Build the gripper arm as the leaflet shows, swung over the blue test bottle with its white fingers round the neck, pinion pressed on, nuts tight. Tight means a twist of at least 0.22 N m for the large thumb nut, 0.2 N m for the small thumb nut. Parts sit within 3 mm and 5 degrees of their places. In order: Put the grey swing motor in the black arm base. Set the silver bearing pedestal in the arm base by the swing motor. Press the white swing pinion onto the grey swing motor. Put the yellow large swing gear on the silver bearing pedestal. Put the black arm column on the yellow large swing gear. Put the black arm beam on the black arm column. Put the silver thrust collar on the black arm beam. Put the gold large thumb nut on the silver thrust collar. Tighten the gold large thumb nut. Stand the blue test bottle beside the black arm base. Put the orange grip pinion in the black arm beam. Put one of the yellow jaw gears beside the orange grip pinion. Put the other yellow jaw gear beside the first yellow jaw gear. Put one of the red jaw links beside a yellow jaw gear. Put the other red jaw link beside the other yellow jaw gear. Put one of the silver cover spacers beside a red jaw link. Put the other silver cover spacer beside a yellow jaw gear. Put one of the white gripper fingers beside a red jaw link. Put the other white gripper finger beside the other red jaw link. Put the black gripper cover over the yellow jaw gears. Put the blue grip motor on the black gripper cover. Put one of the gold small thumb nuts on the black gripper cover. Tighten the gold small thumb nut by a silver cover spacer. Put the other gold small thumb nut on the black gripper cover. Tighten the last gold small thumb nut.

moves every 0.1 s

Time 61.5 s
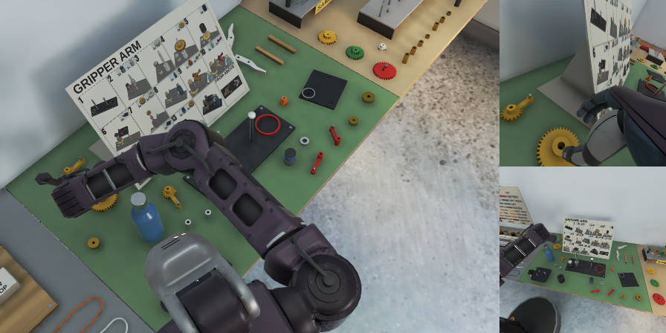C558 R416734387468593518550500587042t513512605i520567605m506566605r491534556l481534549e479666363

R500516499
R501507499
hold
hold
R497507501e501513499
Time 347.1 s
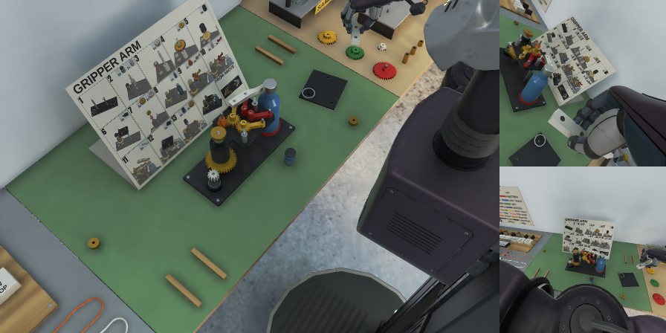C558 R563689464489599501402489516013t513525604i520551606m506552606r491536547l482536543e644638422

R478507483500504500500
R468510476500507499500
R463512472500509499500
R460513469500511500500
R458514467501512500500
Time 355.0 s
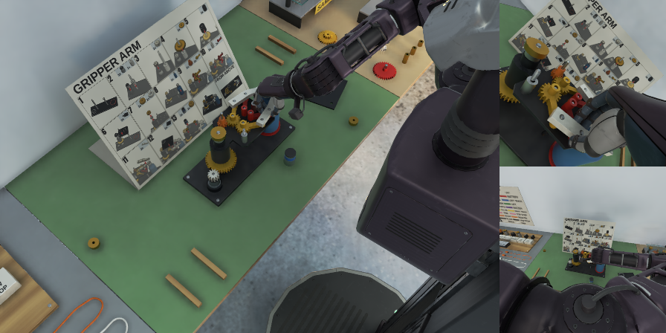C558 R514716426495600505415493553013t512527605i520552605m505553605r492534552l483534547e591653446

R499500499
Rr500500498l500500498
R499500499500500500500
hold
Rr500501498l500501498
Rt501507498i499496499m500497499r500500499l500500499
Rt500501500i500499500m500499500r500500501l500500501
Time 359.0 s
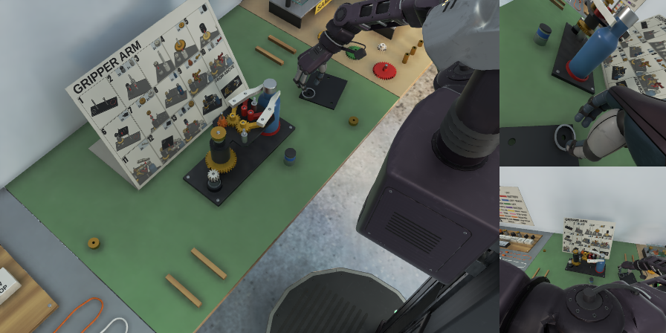C558 R544744470500600499410499457025t513520605i520558606m505559605r492533556l482533550e599659444

R500506499
hold
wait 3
Ri500501500
Rt500497500i500506501m500496498
Rt500487501i498516501m499486488
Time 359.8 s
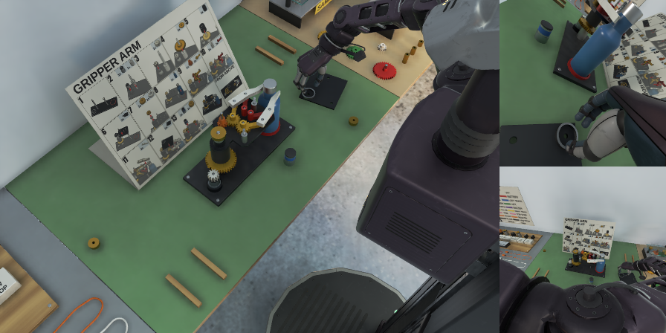C558 R544744470500600500410500457027t513519605i520562606m505556604r492533556l482533550e598661443

Rt500476500i497525500m499480473
Rt500474498i496524497m500484465
Rt500481497i495515497m501492472
Rm501498487
Rm500499495
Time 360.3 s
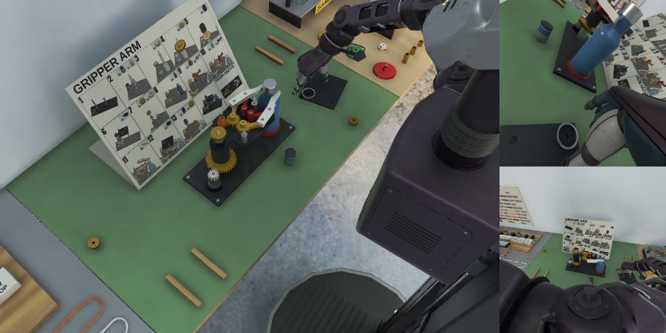C558 R544744470500600500410500457059t513490603i513588604m505536565r492533556l482533550e598661443

Ri499502499m500500497
hold
hold
Rt500505502i500495501
Rt500510499i499489495
Rt500511496i500489491
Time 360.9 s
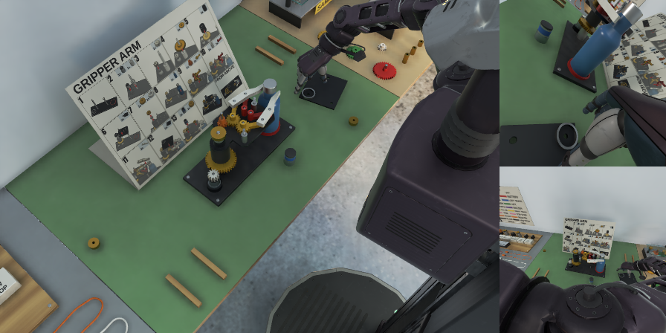C558 R544744470500600500410500457049t512495604i512576605m505536563r492533556l482533550e598661443

Rt500510493i500492488
Ri501496491
Ri500497494
Rt500497491i500497497
Rt500500489
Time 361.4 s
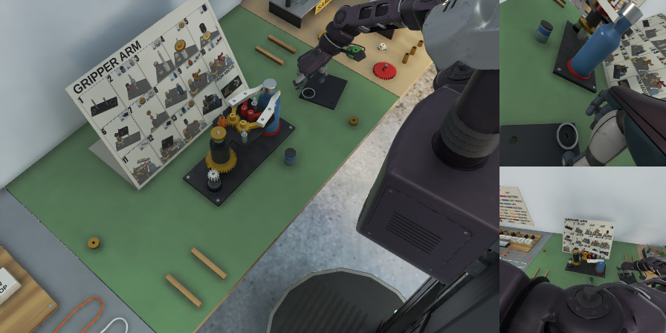C558 R544744470500600500410500457035t513505598i513569592m505536563r492533556l482533550e598661443

Rt500503493
Rt500504494
Rt499501501i500498500
Rt500501500i500500499
Rt500501499
Ri500501500
Rt500501498
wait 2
R500507499
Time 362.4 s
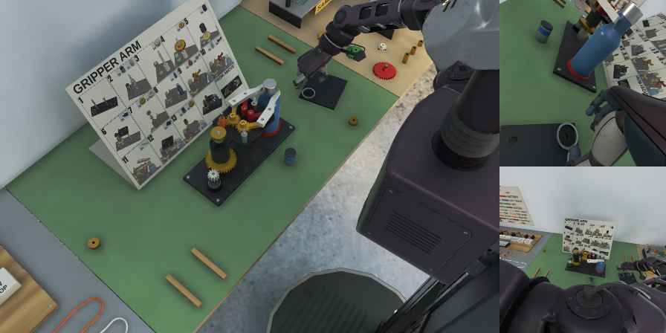C558 R544744470500600500410500457030t513510591i513569591m505536563r492533556l482533550e598661443

R499515498e493515496
R499519498e492520494
R500518498e493519494
R500513499e494515495
R500509499e496511495
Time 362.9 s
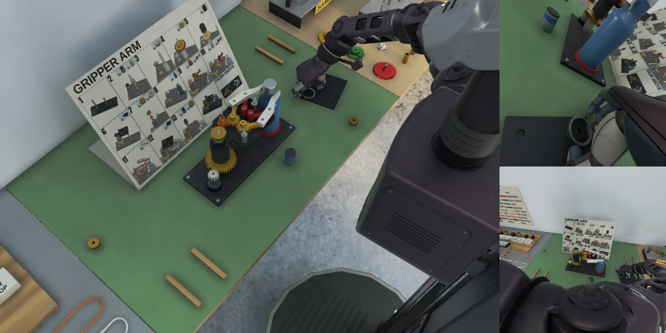C558 R543753470500600500410499457030t513510591i513569591m505536563r492533556l482533550e594669441

R500505498
hold
hold
Rt501503500i501495500
Rt501505500
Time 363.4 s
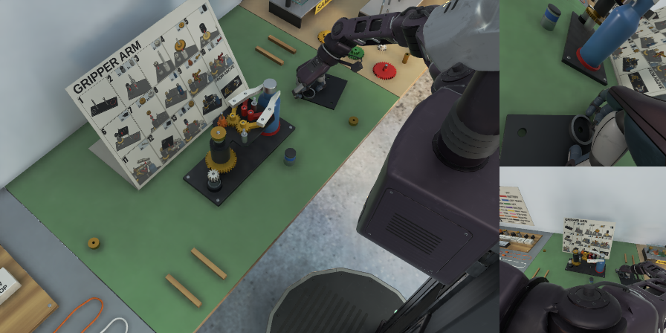C558 R544754470500600500410500457027t513511591i513567591m505536563r492533556l482533550e594670440

Ri500495500
Rt501505500i500495500
Ri500495500
hold
Rt500497500i501496500
Rt500501500m500500499r500500499
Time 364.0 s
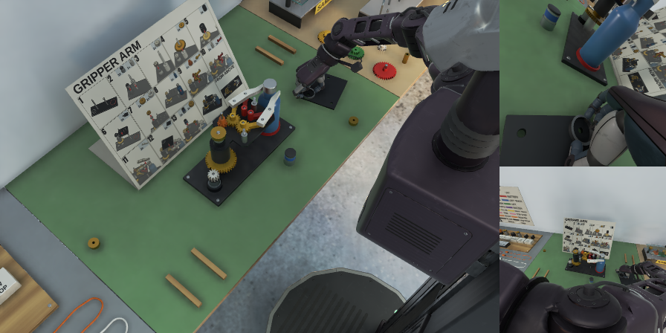C558 R543754470499600500410499457021t513515590i514562591m505536563r492533556l482533550e594670440

R500501499t500506499i501493498m500500497r500500498l500500498
R500500499t501511498i501491497r500500497l501500498
R500499499m500500497
R500497499t501512497i502489497m500500497r500500498l501500498
R500496499r500500498
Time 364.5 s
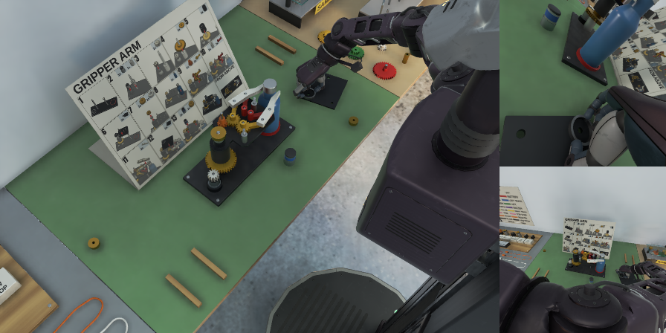C558 R543754470500600500410500457019t513516591i514560591m505537559r492533553l483533548e594670440

R500492499m500500497r500500498l500500498
R500483499
R500472499m500500497r500500498l500500498
R500461499
R500453499
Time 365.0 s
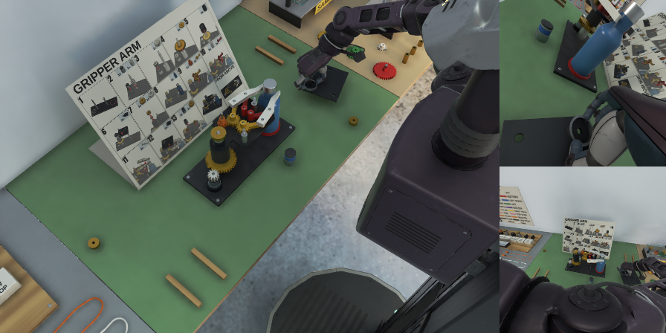C558 R544743470500600500410500457019t513516591i515560591m505537554r492533550l482533545e601662442

R499449499m500501498r499501498l500501499
R499447498
R499446497500501499500e518473500
R496447495500502500500e516474499
R486452488499504500500r500501499l500501499e510482499
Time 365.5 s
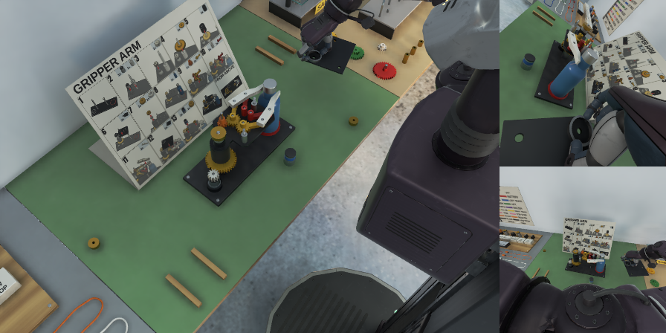C558 R543714469500600501409500459019t513517591i515560591m505538553r491534548l482534544e611647443

R476462479499504500500
R467477471500504500500
R461489465500505500500
R459496463500506500500
R459499463500506500500
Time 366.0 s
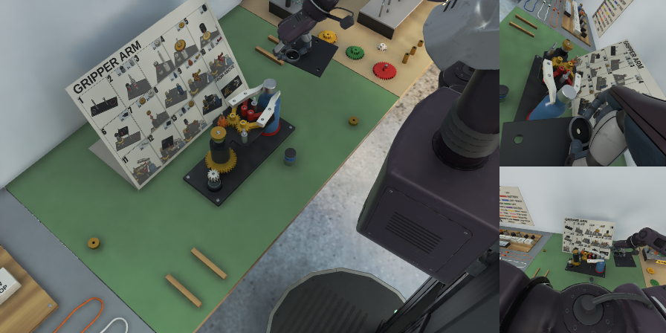C558 R526703454500600501406501467019t514517591i515560591m505538553r492535547l482535543e608645444

R459500463500506500500
R459499463499505501500e469501506
R459499463499505501500e465500505
R460499463500506500500e464503503
R460499462500505500500
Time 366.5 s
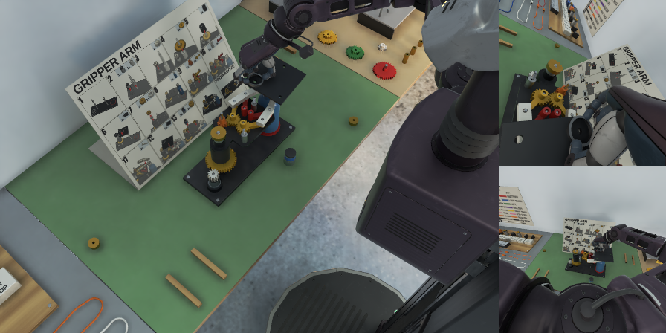C558 R504704435500600500403500476019t514517591i515560591m505538553r492535547l482535543e591647447

R462500464500504500500
R466501468500504500500
R472504474
R482509483
R492512491
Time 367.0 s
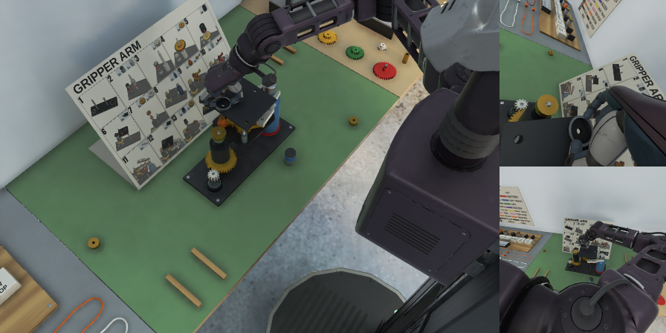C558 R487706421500600500402501482019t514517591i515560591m505538553r492535547l482535543e573651445

R498508496
R499502498501501501500
hold
R500500499500500500500
hold
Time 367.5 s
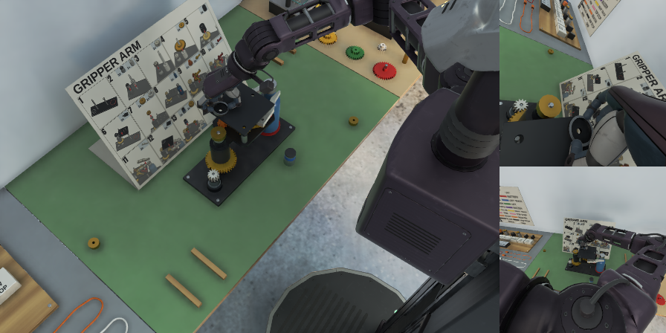C558 R486708420500600500402500482019t513517591i514560591m505538553r492535547l482535543e572652445

hold
R500500499499502497500
R500501499498504493500
R500501499498503494500
R499501499499502496500
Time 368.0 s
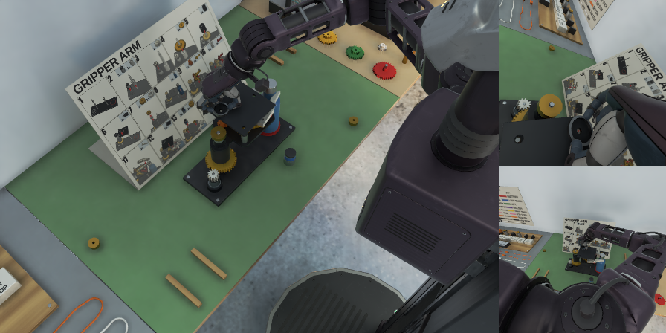C558 R486709420507600498401506486019t514517591i514560591m505538553r492535547l482535543e570652444

hold
hold
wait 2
R501500498500500499500
Rt502512495r500501500
R500501499500500499500
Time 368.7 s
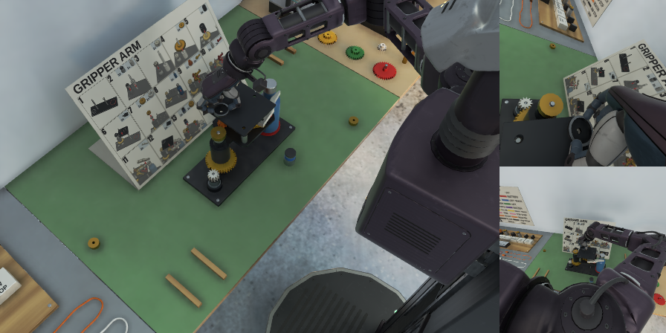C558 R487709420509600497401509487019t514517591i514560591m505538553r492535547l482535543e569652444

R500501499
R500502499
R500502498
R500502498
R500502498
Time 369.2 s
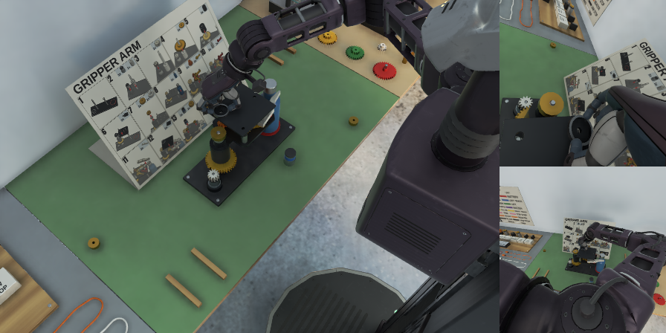C558 R487710420510600497401509487019t514517591i514560592m505538553r492536547l482535543e568652444

hold
hold
hold
R500504499501500502500
R501509499502499504500
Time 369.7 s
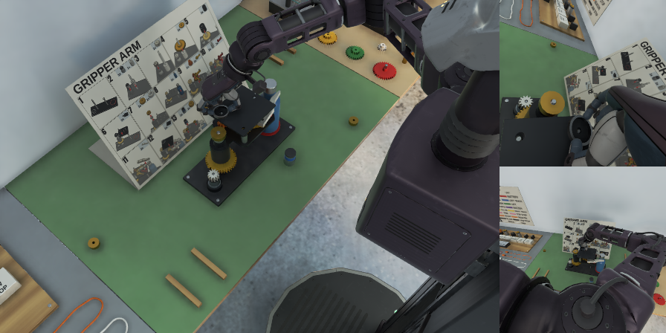C558 R487711421509600498401508487019t514517591i514560592m505538553r492536547l482535543e569653444

R501509498502499504500
R501506498502500503500
R501503498501500502500
hold
R500500499
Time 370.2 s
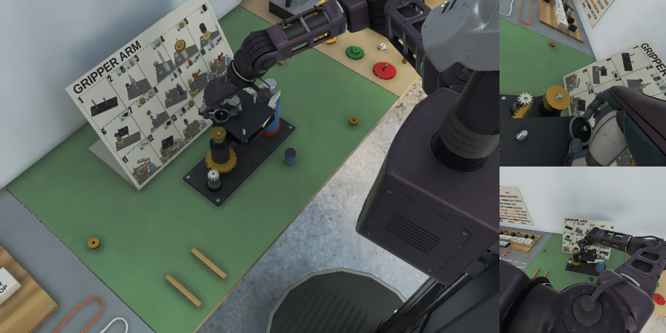C558 R487715420504600500401504486019t514517591i514561592m505538553r492536547l482535543e570655444

hold
Rt501508498i501491497
Rt500503499i500497499
Rt500499500i500501500
Rt500496500i500503500
Rt499494500i500505500
R500500499t499493500i499508499m500499504r500500501l500500502
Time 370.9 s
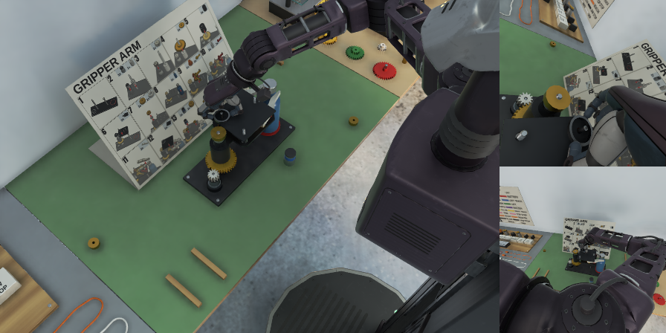C558 R487715420504600500401504486025t514513591i514565592m505538553r492536547l482535543e570655444

Rt498496500i499506499m500500505r500498505l500499503
Rt499498500i499503500m500500505r500499504l500498505
Rm500500505
Rm500500504r500500502l500500502
Rm500500504l501500501
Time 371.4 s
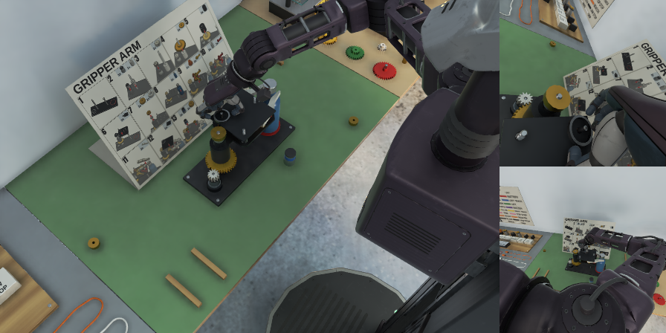C558 R487715420504600500401504486030t513510591i513569592m505537561r492534552l481533548e570655444

Rm500500502r500500502l501500501
Rr500500502
R500497499l500500502
R501487499l500500501
R504477498r500500501
R519477496e518485506
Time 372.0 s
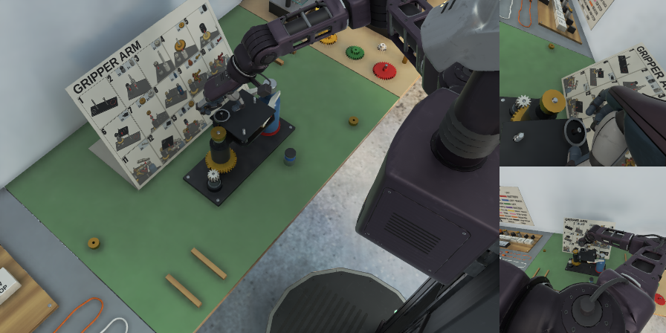C558 R487710420504600500401504486030t513510591i513569592m505537562r492534555l482533550e571653444

R534483495500500501500
R546491494500499501500
R551496493
R552500492500499501500
R551504492
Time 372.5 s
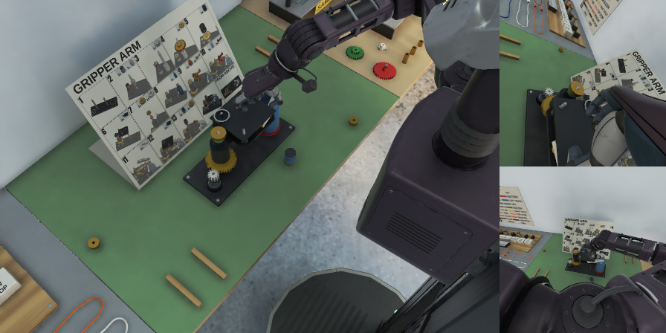C558 R510705418501600500401501485030t513510591i513569592m505537562r492534555l482533550e594649446

R547515493500499500500
R540528494500498500500
R525539495
R512545497
R504543499
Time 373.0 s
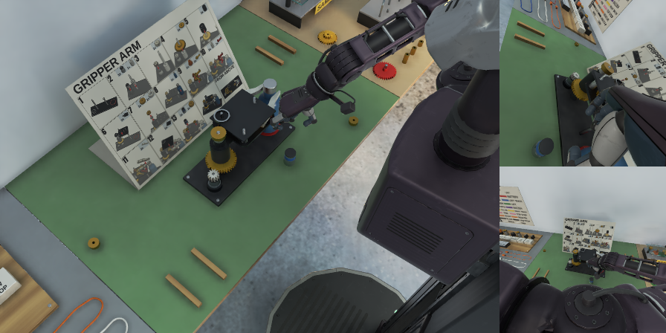C558 R528721415500600500401501483030t513510591i513569592m505537562r492534555l482533550e608652443

R501537499500500500500
R500530499
R500522499e493508500
R500512499
hold
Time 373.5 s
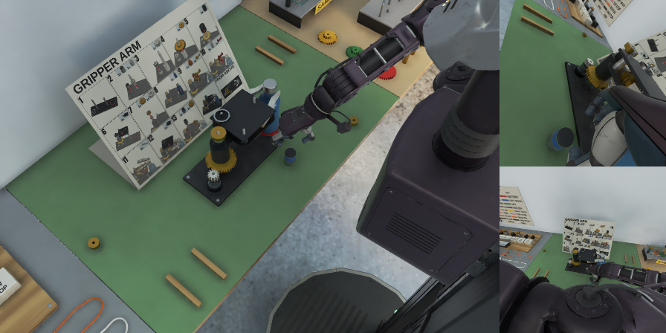C558 R528735415500600500401500483030t513510591i513569592m505537562r492534555l482533550e604658443

hold
hold
Rt500500501i500500501m500500501
Rt501497506i500505507m500500510
Rt502491511i502513512m499510528
Rt499484511i505517510m499535539
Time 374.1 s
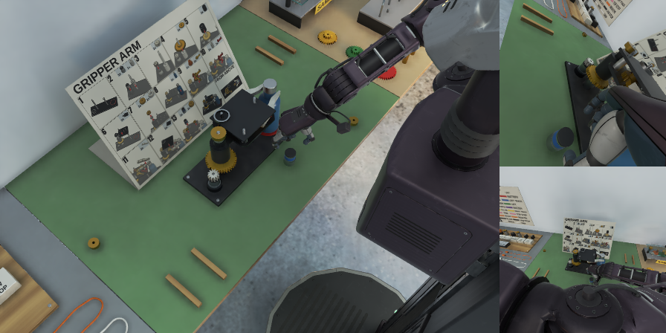C558 R528735415500600500401500483043t514504599i514580602m504540582r492534555l482533550e604658443

Rt500484506i504511505m500546532
Rt500490502i505503502m501542515
Rt500496500i503502500m501523502
Rt499498500m501510499
hold
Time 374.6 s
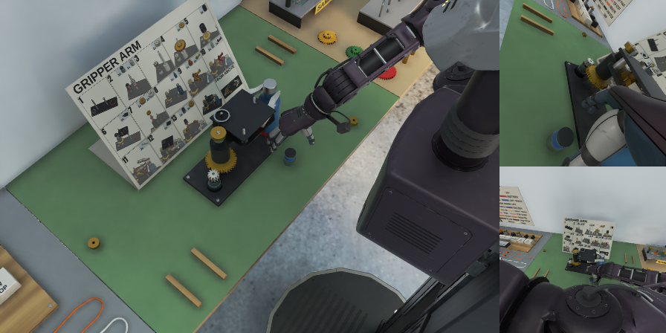C558 R528735415500600500401500483080t512490603i520589604m505589605r492534555l482533550e604658443

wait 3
Rt500511501i500484501m500488500
hold
Rt500514501i500487501m500489500
Rt500512500i500489500m500488500
Rt500512500i500495500m500488500
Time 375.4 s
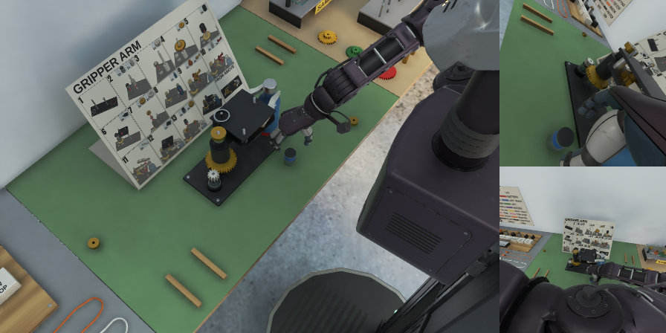C558 R528735415500600500401500483055t512505605i520571606m505575605r492534555l482533550e604658443

Rt500505500i500496500m500495500
Rt500504500i500498500m500496500
hold
Rt501509499i500495499m500495499r500500499l500500499
Rt500503500i500498500m500498500r500499500l501500500
Rt500499500i500501500m499500500
Rt500497500i500502500m500501500r500500501l500500501
hold
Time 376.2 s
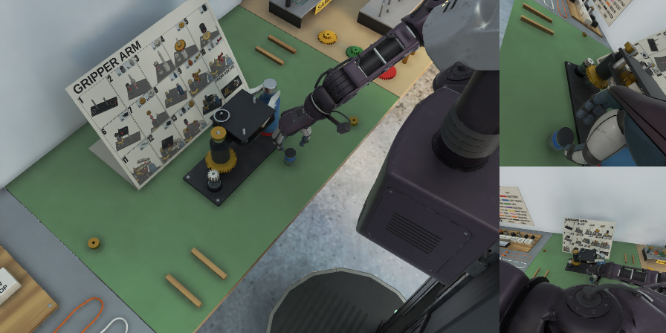C558 R528735415500600500401500483039t513514604i520566605m505565605r492534555l482533550e604658443

hold
R499508499
R499516499
R499518499
R500517500
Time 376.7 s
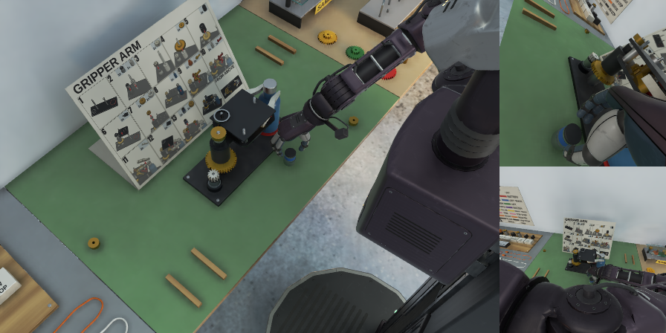C558 R528741415500600500401501483039t513513604i520566605m505565605r492534556l482533550e603661442

R500514499
R500509499
R500505499
hold
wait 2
Rt500505500i500495500m500495500
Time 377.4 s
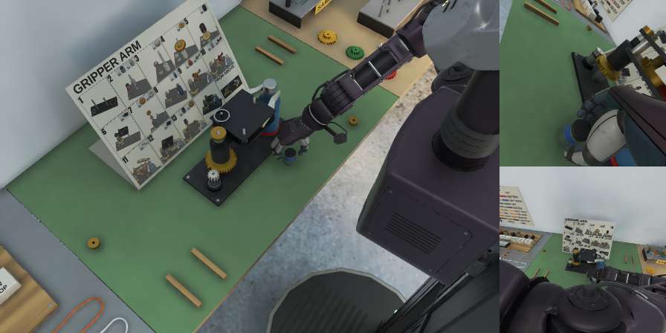C558 R528745415500600500401500483039t513513604i520566605m505565605r492534556l482533550e602664441

hold
Rt500505500
Rt500504500i500496500m500495500
Rt500504500i500496500
Ri500496500m500495500
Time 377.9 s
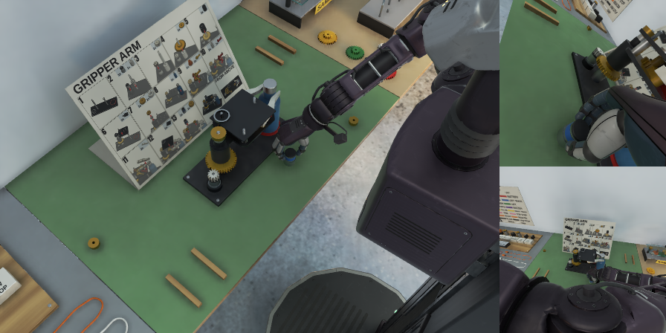C558 R528745415500600500401500483026t513520604i520559605m505558605r492534556l482533550e602664441

Rt500504500i500496500m500495500
Rt500501500i500496500m500500501
Ri500499500m500499500
Rt500507498i500498499m500496498r500500499l500500499
Rt501514496i499495498m500493497r500500497l501500498
hold
Ri499494499l501500498
R500493499r500500498l501500498
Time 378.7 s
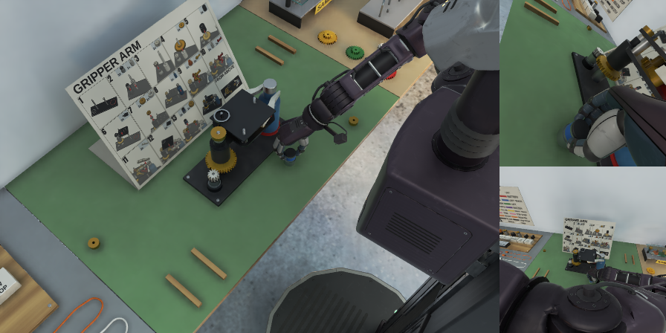C558 R528745415500600500401500483020t513522604i520556605m505556605r492534553l483533548e602664441

R499480499r500500498
R499467499t500511497r500500498l500500498
R500458499
R500452499t501513497m499492497r500500498l500500498
R499448499t501515496i499493498r500500498
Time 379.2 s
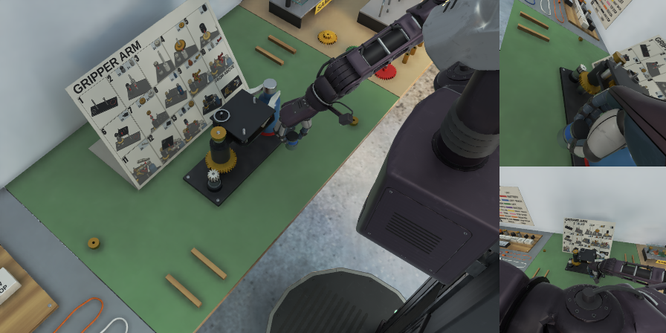C558 R528725415500600501401500483020t513522604i520556605m505556605r492534550l482533545e606655443

R498446499t501517495i499492497m500491496r500500498l500501498
R497446499r500501498
R489450500i499492498m500491497
R476456502l500501499
R462468503e467492509
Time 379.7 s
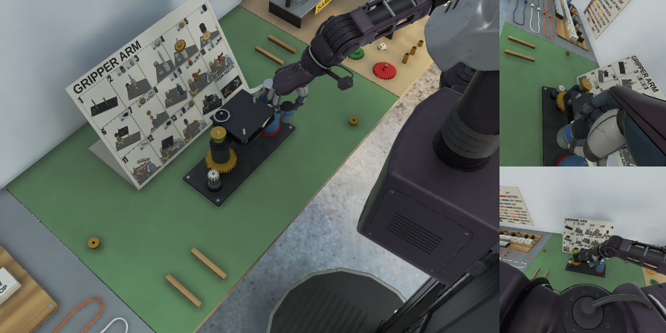C558 R521699416500600500401500483020t513523604i520555605m505555605r492535548l482534543e607646444

R452483505r499501499e456496509
R448494505
R447498505
R451500504
R458501504
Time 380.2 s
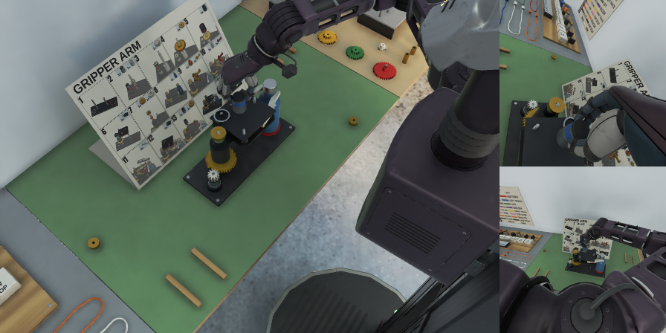C558 R495696419501600500402501483020t513523604i520555605m505555605r491535547l482535543e582646447

R467504503
R479508502
R489509500
hold
hold
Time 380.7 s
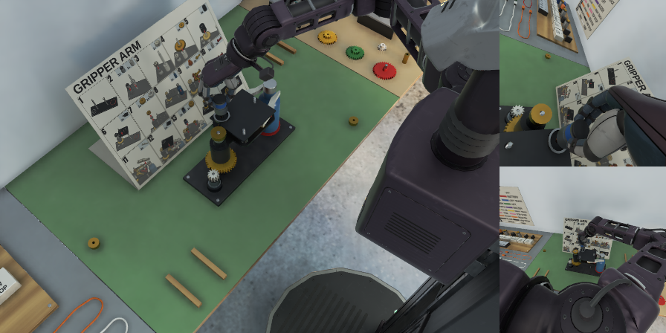C558 R487699420501600500401501483020t513523604i520555605m505555605r491535547l482535543e572648445

hold
hold
R500501499500500501500
R501503499
R501503499499500501500
R501502498499500501500
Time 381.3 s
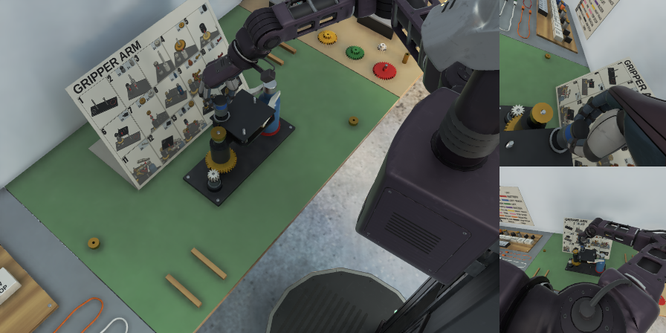C558 R487701420499600500401499483020t513523604i520555605m505555605r491535547l482535543e573649445

R501502498499500501500
R501502499
R500501499
R500501499
R500502498
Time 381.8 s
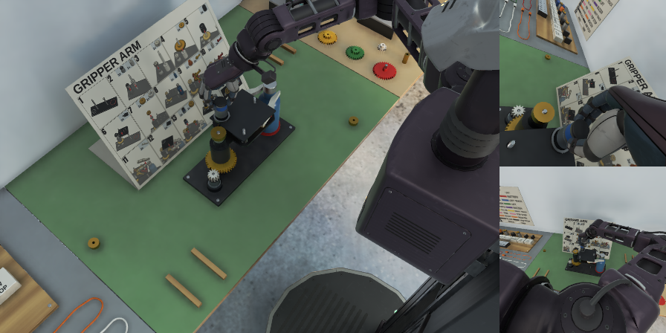C558 R487702420499600499401498483020t513523604i520555605m505555605r491535547l482535543e573650445

hold
hold
R500500499
hold
hold
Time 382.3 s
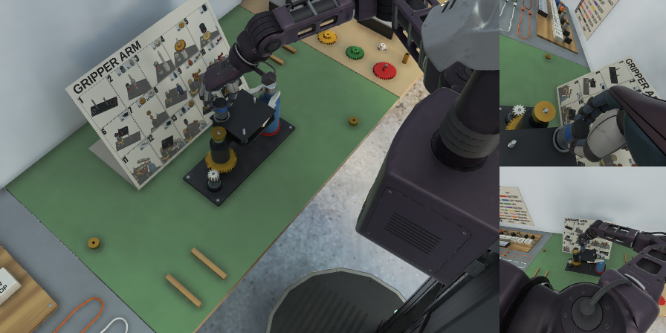C558 R487703420499600499401498483020t513523604i520555605m505555605r491535547l482535543e573650445

hold
R501499498
R502500498501500501500
R501502498
R501504498500500501500
R500505498
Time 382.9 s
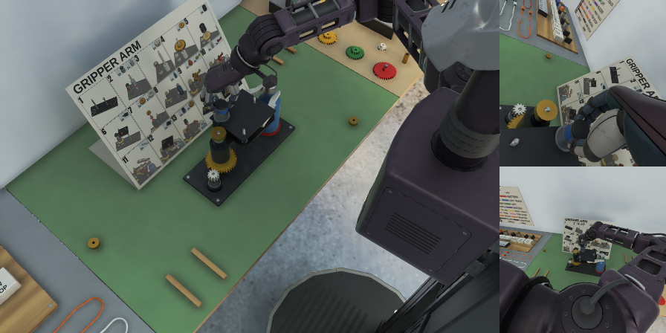C558 R487704420497600499402497483020t513523604i520555605m505555605r491535547l482535543e574651445

R500505499
hold
hold
Rt503516495r500501500
hold
